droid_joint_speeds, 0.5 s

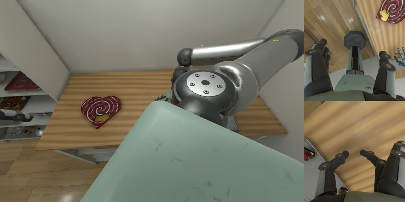R joints 83 122 -106 136 -70 -1 95, 171 -438 877, -2 21 -98, 99 12 1, 27, tips 0 -23 145, 23 98 133, 0 22 146, -23 103 129. L joints 146 19 -108 111 -72 50 -89, 407 48 1226, 0 0 -100, 0 -100 0, 126, tips 0 76 145, 23 -74 147, 0 -74 147, -23 -74 147. Torso joints 749. Base. Head -60 54. Camera 88 -66 1466, 29 -50 -81, -87 -50 0

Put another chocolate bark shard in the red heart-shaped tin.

[-0.46, 0.72, -0.15, -0.12, 0.43, 0.23, -0.60, 0.78, 0.000, 0.000, 0.000, 0.000, 0.000, 0.000, 0.000, 0.000, 0.000, 0.000, 0.000, 0.000, 0.01, -0.01, -0.01, -0.02, -0.01, 0.01, -0.02, 0.00, 0.000, 0.000, 0.000, 0.000, 0.000, 0.000, 0.000, 0.000, 0.000, 0.000, 0.000, 0.000, -0.006, 0.000, 0.000, 0.000, 0.00, 0.00]
